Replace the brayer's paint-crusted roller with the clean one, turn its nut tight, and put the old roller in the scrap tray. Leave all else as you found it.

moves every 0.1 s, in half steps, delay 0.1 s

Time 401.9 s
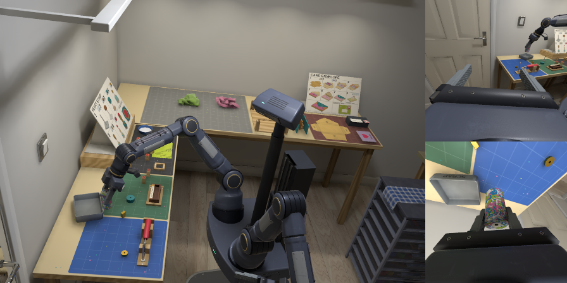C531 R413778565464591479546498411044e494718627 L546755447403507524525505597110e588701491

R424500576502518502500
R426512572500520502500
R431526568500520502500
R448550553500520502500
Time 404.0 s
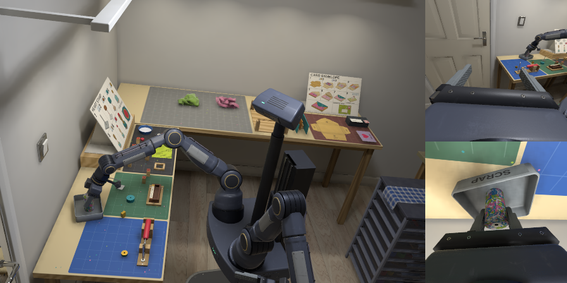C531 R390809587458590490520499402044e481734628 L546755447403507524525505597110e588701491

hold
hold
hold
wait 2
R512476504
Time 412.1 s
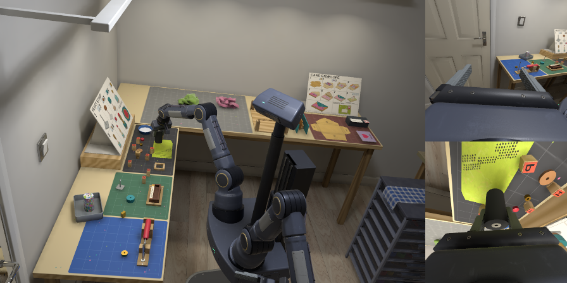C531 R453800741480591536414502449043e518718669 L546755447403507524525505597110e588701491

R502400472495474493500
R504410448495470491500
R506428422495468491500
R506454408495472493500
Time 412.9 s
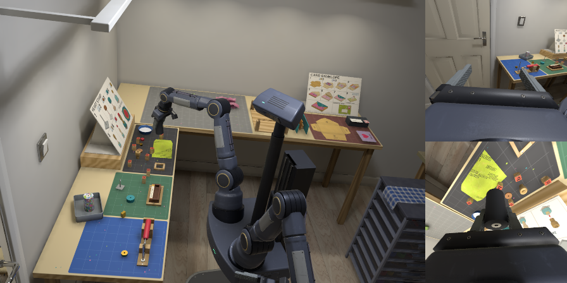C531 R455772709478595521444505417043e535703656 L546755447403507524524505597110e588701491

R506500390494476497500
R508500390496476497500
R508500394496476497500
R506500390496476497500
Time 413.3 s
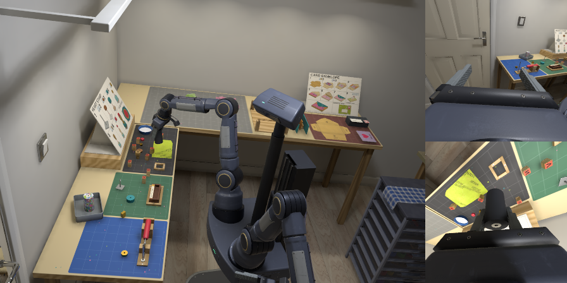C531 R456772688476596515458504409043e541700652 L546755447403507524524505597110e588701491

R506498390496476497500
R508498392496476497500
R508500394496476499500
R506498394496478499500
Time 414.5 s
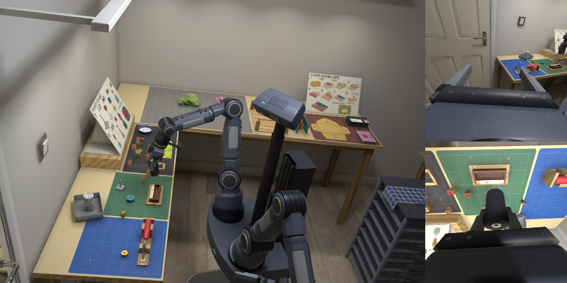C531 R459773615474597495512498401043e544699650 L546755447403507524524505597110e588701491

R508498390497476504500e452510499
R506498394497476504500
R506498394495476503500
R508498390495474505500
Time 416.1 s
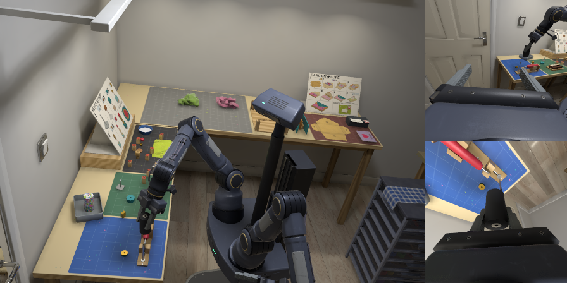C531 R464772520473591469574499433043e500713613 L546756447403507524524504597110e588701491

R503498480497494504500
R503498490
hold
hold
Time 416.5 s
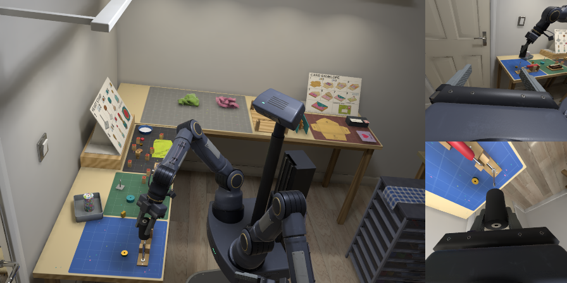C531 R465772516473590467577500436043e500714611 L546755447403507524525505597110e588701491

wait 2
R501496504
hold
R503496505
hold
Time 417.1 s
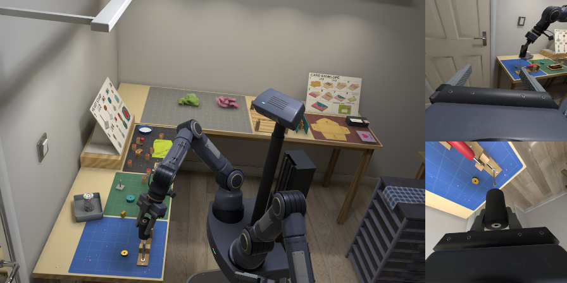C531 R465772516473590467576500436043e500713612 L546755447403507524525505597110e588701491

hold
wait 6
R500520502
R498540502
R498542502
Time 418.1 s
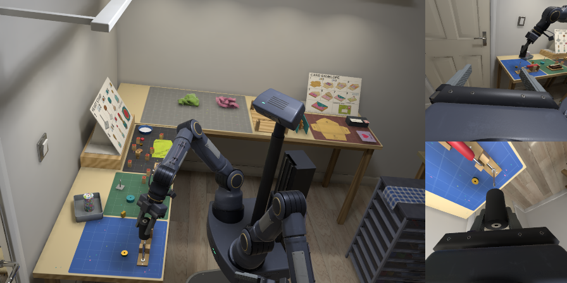C531 R465775516473591467577500436043e499714611 L546755447403507524525505597110e588701491

R500534502
R502526502
R502516502
R502512502e492508501
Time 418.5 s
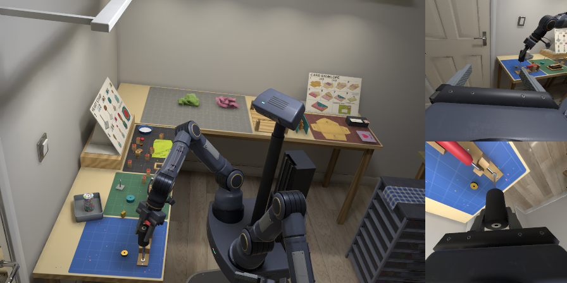C531 R464782516473590467577500436043e498715611 L546755447403507524525505597110e588701491

R502510502
hold
hold
hold
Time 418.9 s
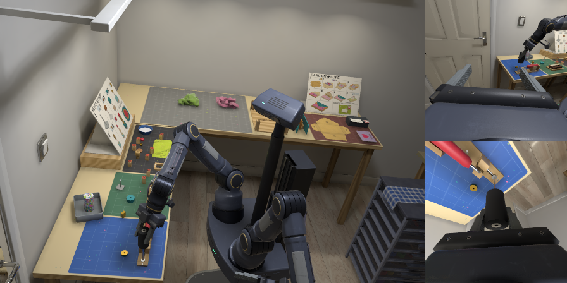C531 R464785516473590467576500436043e497716611 L546755447403507524525505597110e588701491

R504522503
R504546503
R502560502
R501564504
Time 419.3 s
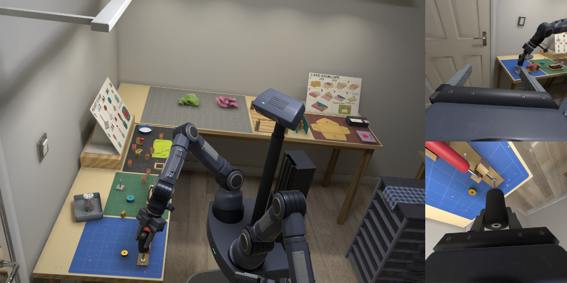C531 R464793516473590467576500436043e495718609 L546755447403507524525505597110e588701491

R501562504
R502552502
R502536502
R502524502500500500523
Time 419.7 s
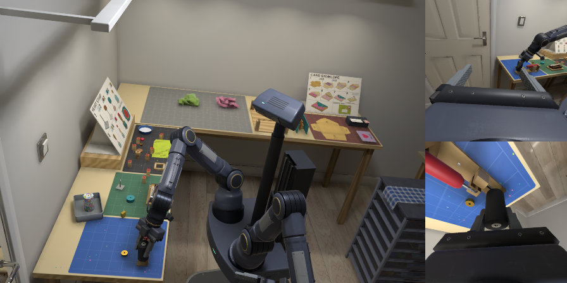C531 R464805516473590467576500436043e493721606 L546756447403507524525505597110e588701491

R502508502
R502502502
R502500502
hold
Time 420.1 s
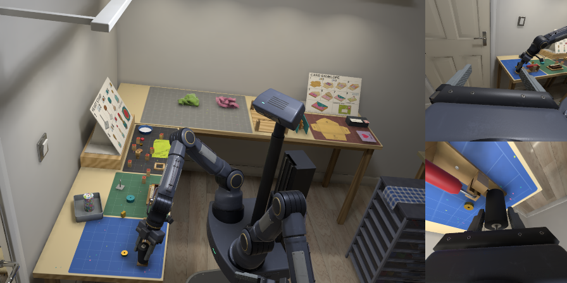C531 R464807516473590467576500436066e493721606 L546755447403507524525505597110e588701491

hold
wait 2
R509476509
R515452519e512480528
R520428527e520472541
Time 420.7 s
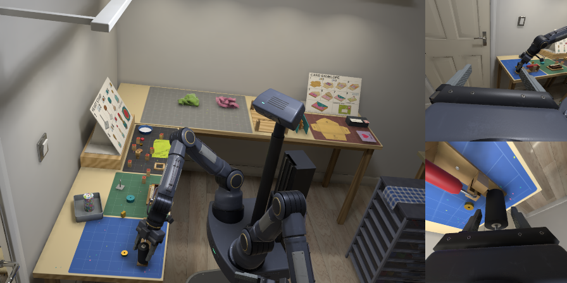C531 R465805517473591467576500436066e494720607 L546756447403507524525504597110e588701491

R515422533500502500500e524470542
R498436526503510492500
R475460518504518484500
R454482511507524481500
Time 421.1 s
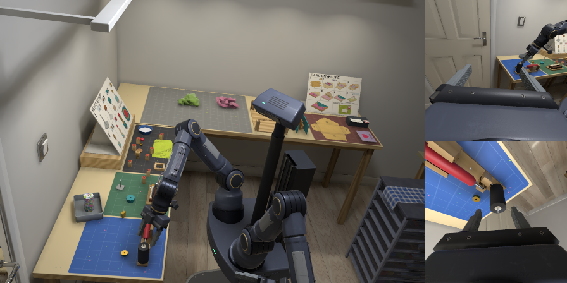C531 R467790523473591469574499433066e498715615 L546755447403507524525505597110e588701491

R444496508507526481500
R443504504509528481500
R447508504509530483490
R455516505511530483500
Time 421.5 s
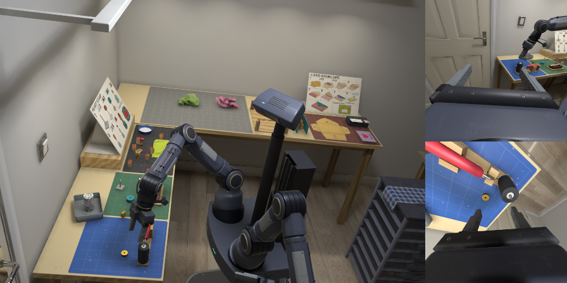C531 R456788524482596479559493420066e493720609 L546756447403507524524505597110e588701491

R465524505511528483500
R473534506510530485500
R483542506510530487500
R491550505512528488500
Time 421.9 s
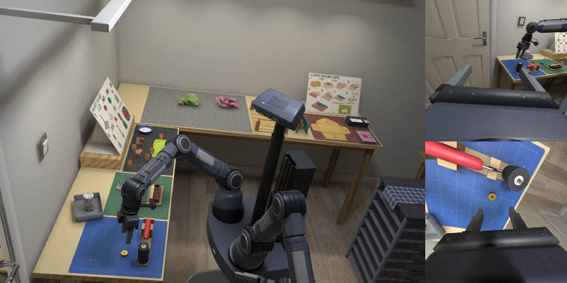C531 R447794525491599489538493408056e489728600 L546756447403507524524504597110e588701491

R499550504512524490500
R503540505509520491500
R503526505507514495500
R501512504502506498500
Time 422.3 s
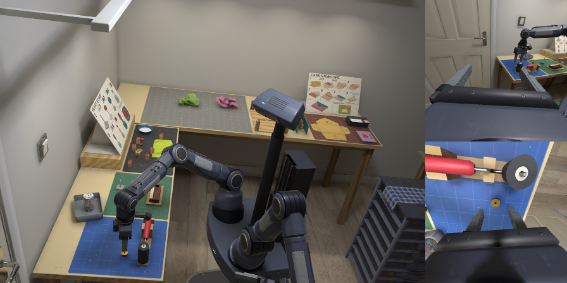C531 R446804525499600499520499402056e487735593 L546756447403507524524504597110e588701491

hold
hold
hold
hold
R502516502
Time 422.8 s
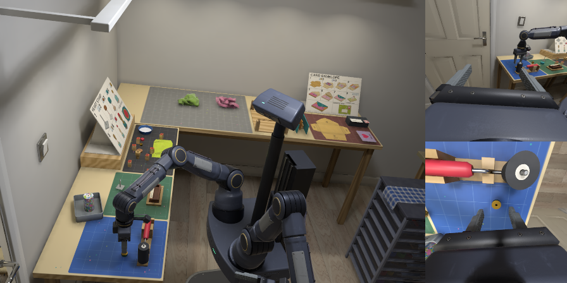C531 R446806526500600500517500401056e486736592 L546755447403507524525505597110e588701491

R502532502500500500490
R500542502e488522500
R500544502
R502536502
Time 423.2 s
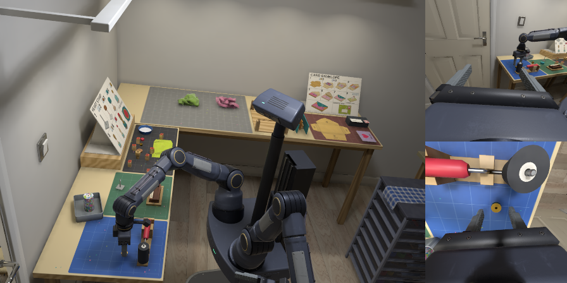C531 R446812525500600500517500401054e485739592 L546756447403507524525505597110e588701491

R502526502
R502514502
hold
hold
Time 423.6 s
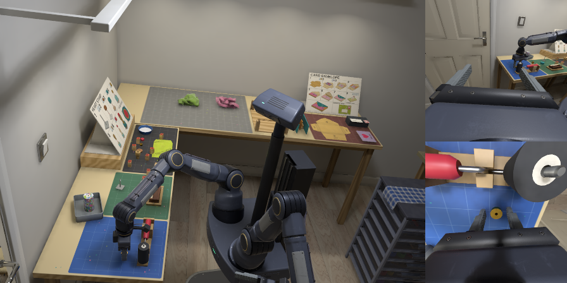C531 R446819526500600500517500401046e484741592 L546755447403507524525505597110e588701491

R502498502500500500460
R502498502500500500460
R500498502500500500460
R500498502500500500460
R502498502498500500471
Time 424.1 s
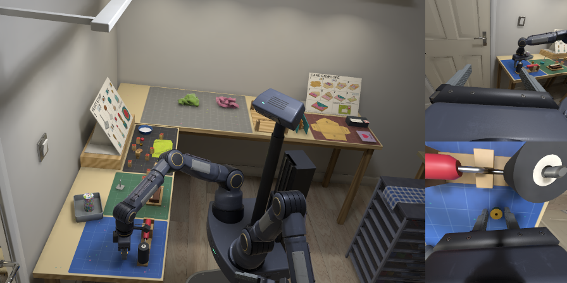C531 R446819526500600500517500401029e484741592 L546755447403507524525505597110e588701491

hold
hold
hold
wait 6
R502476502500494500500
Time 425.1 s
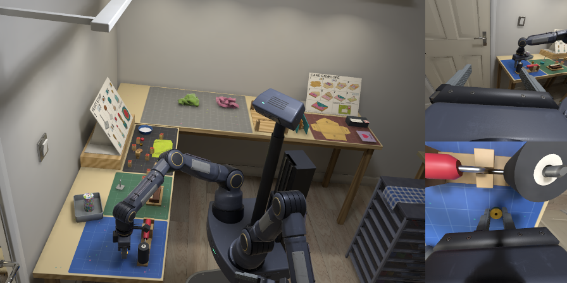C531 R446819526500600500517500401026e484741592 L546755447403507524525505597110e588701491

R502454502500482500500
R500444500500450500500
R500448500500420500500
R502450502500406500500
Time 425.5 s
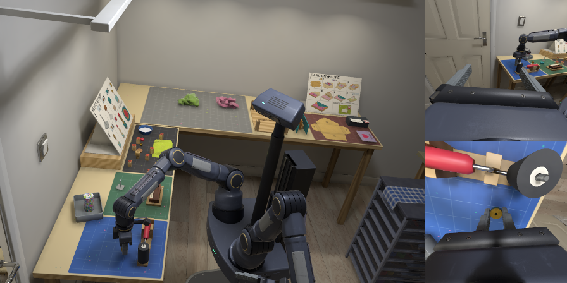C531 R446810525500600500544500410026e485738593 L546755447403507524525505597110e588701491

R502452502500404500500
R502450502500400502500e497500504
R504450503500402502500
R506454503500402500500
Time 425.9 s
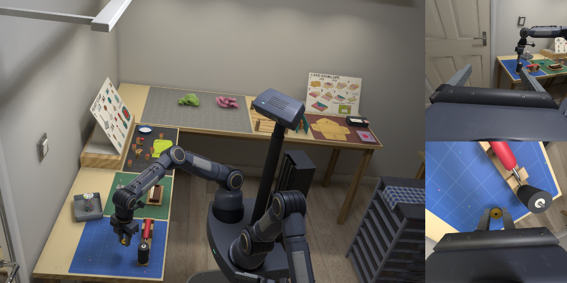C531 R446800525500600500589500454026e485738594 L546756447403507524525504597110e588701491

R508458499500402500500
R512462498500400500500
R517466496500402500500
R521472495500402500500e500500498
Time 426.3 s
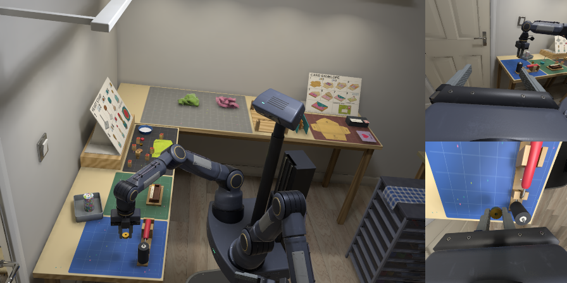C531 R448791525500600500596500527026e486736594 L546755447403507524525505597110e588701491

R525476494500402500500
R529482494500404500500
R536484491500402502500
R540488490500402502500e500500502
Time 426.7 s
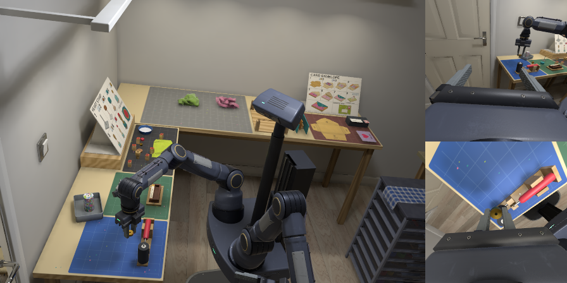C531 R454786523500600500543500590026e486735594 L546756447403507524525505597110e588701491

R540492490500404500500e496506499
R542496490500406498500
R540498490500416500500
R531498493500438500500
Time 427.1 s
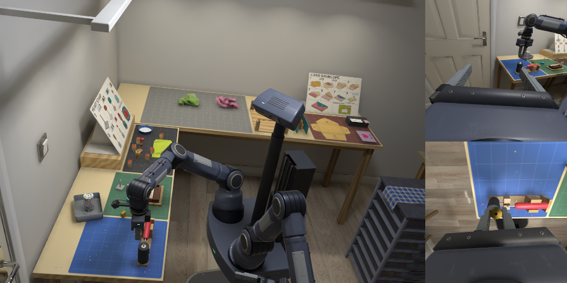C531 R462785520500600500481500598026e486736594 L546755447403507524525505597110e588701491

R521498495500458500500
R512500498500478500500
hold
hold
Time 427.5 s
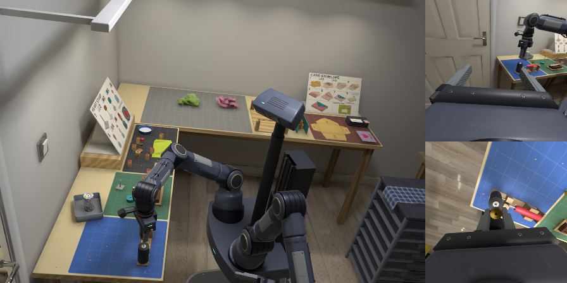C531 R466785519500600500449499586026e486735594 L546756447403507524525505597110e588701491

hold
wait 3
R502516502
R502532502500498500500
R501532504
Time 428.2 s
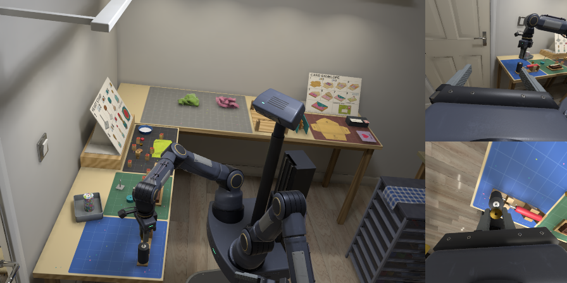C531 R466787519500600500449499586026e485737594 L546755447403507524525505597110e588701491

R502522502498500500500
R502516502
R502512502
hold
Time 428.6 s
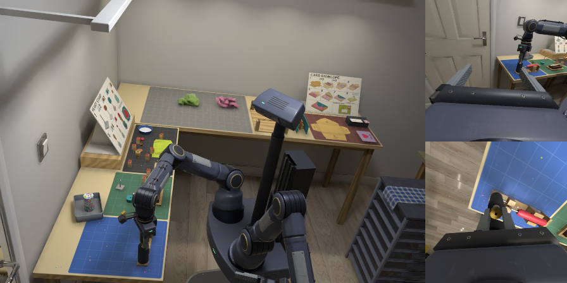C531 R467793519500600500449500586026e484738595 L546755447403507524525505597110e588701491

R502500502
hold
hold
R502502502
R502506502500508500500
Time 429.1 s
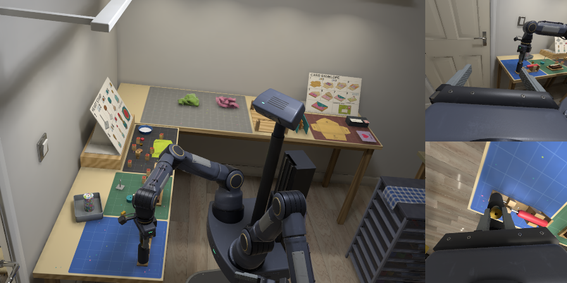C531 R467793519500600500449500586026e484738595 L546755447403507524525505597110e588701491

R502506502500546500500e498504498
R502502502500586500500
R502500502500604500500
R502500502500608500500
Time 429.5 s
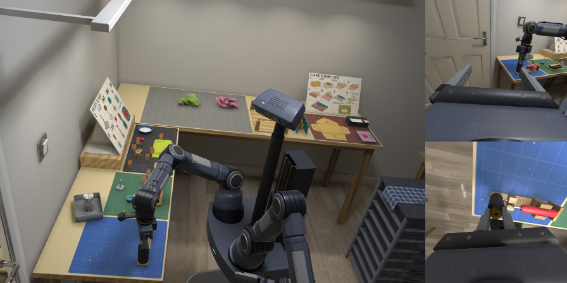C531 R467794519500600500491500600026e485736595 L546755447403507524525505597110e588701491

R502500502500606500500
R502500502500608500500e509490495
R502500502500610500500
R502500502500608498500
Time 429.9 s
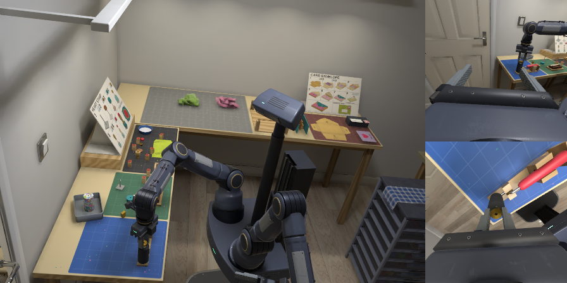C531 R467794519499600500559500580026e487734595 L546756447403507524525505597110e588701491

R502500502500610498500
R502500502500610500500
R502500502500610500500e511488496
R502500502500608500500
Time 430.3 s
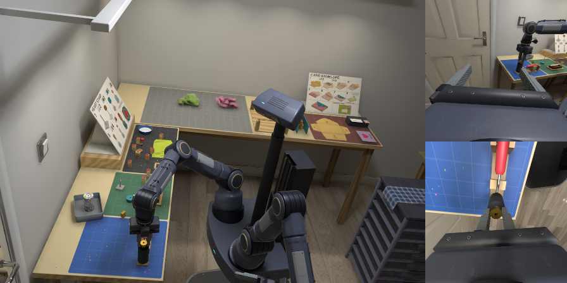C531 R466794519500600500600500501026e491729593 L546755447403507524525505597110e588701491

R502500502498610500500
R502500502498610500500
R502500502500608500500
R502500502500610498500e511492492
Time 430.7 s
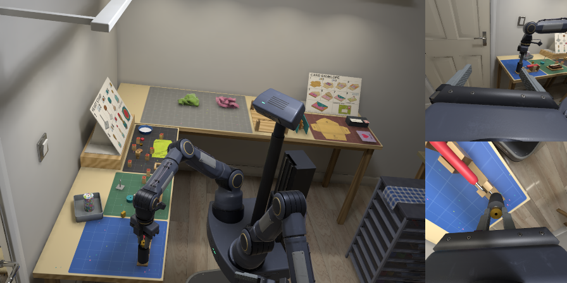C531 R466794519499600500568500426026e494726591 L546756447403507524525505597110e588701491

R502500502498608500500
R502500502498608500500
R502500502500608500500
R502500502500606500500
